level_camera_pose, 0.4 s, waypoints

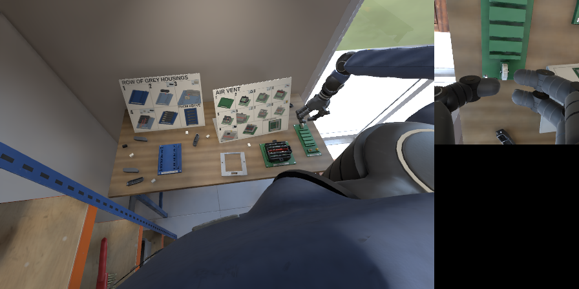R 505 802 667, -10 100 -1, -99 -10 -12, 16, tips 0 -20 159, 15 18 160, -15 18 160. Camera 1720, 0 85 53, 100 1 0
R626701417490600499401490488016t500500500i500500500m500500500

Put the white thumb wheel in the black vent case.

R626710417491600499401491488016
